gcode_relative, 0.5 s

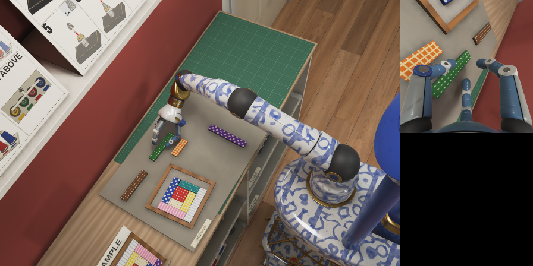R 686 96 56, 8 78 -62, 90 22 39, 46, tips 0 -31 147, 27 15 147, -27 15 146. Base. Camera 60 632 1447, 31 -39 -86, -87 -49 -9

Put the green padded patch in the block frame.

G91 G1 X0.0 Y2.6 Z-21.7 A0.0 B0.5 C0.0 S45.8
